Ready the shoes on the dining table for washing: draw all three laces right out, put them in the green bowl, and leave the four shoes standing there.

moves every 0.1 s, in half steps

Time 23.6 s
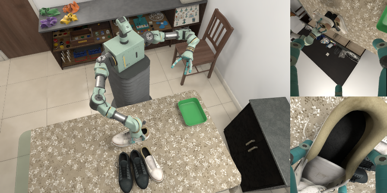C558 R475835366500600500531500405088t500436646i539532650m471530645e415755399 L564777477465550420544584533142t500582647i571459647m429459647e583780586

R497438501e511444499 L497440503e502444492
R497438501e511444499 L497440501e502446492
R499440502e511446499 L497442501e502446492
R499438502e511446499 L497442501e502446492
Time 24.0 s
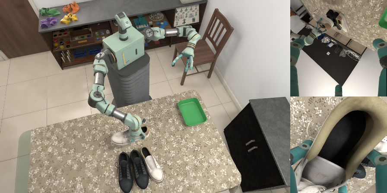C558 R475825366500600500531500405088t500436646i539532650m471530645e415746399 L564767477465550420544584533142t500582647i571459647m429459647e583772586

R499442504e511448499 L499446504e502448494
R497450503e511454499 L499454504e499454496
R497462503e511464499 L499464504e499462496
Re511478499 Le499476496
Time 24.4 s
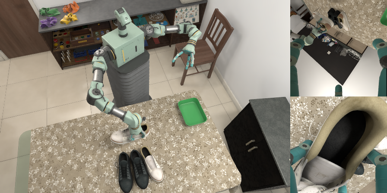C558 R475819366500600500531500405088t500436646i539532650m471530645e415739399 L564761477465550420544584533142t500582647i571459647m429459647e583764586

L497488501
hold
hold
hold
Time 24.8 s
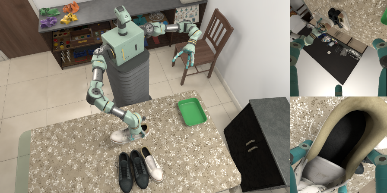C558 R475817366500600500531500405088t500436646i539532650m471530645e415737399 L564759477465550420544584533142t500582647i571459647m429459647e583762587

hold
hold
hold
hold
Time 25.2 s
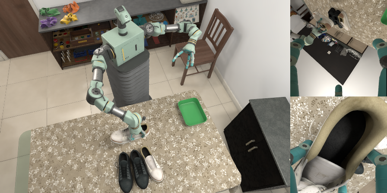C558 R475817366500600500531500405088t500436646i539532650m471530645e415737399 L564759477465550420544584533142t500582647i571459647m429459647e583762587

hold
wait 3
R508474515499516502500
R520452530500534500500
R534426545500554500500
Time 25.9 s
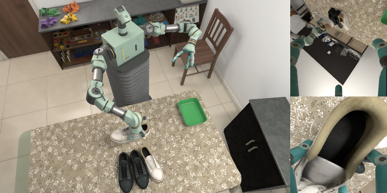C558 R476816367500600500528500404088t500436646i539532650m471530645e415736399 L564759477465550420544584533142t500582647i571459647m429459647e583762587

R541408555500568500500
R545400561499576502500
R549396564499580502500
R548396566500580500500
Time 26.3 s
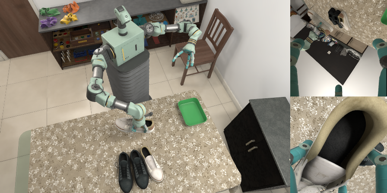C558 R483802375500600499489499401087t500436646i539532650m471530645e418729400 L564759477465550420544584533142t500582647i571459647m429459647e583762587

R548396566500580500500
R548396566500582500500
R548398566502582501500
R548404566500582500500
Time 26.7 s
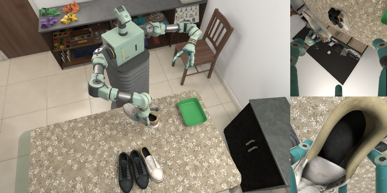C558 R491787385500600499449499414087t500436646i539532650m471530645e422720403 L564759477465550420544584533142t500582647i571459647m429459647e583762587

R548412566500580500500 L496500501t500496500i496502500m504502500
R547424563500580500500 L492516493t500488500i490506500m511506500
R547432563500580500500 L487538483t500488500i490506500m510506500
R545440561502582501500 L478566470t500490500i491505500m509506500
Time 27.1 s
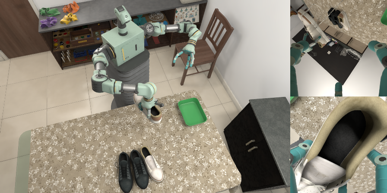C558 R497777393499600499422499437087t500436646i539532650m471530645e428714406 L564760477465550420544584533131t500574647i564463647m437463647e583763586

R547444562502582501500 L474590458t500494500i491505500m509506500
R547446562500582500500 L469606452t500495500i490506500m510505500
R547448563500580500500 L467614447t500495500i491506500m510505500
R547446563500580500500 L467616447t500494500i490506500m510505500
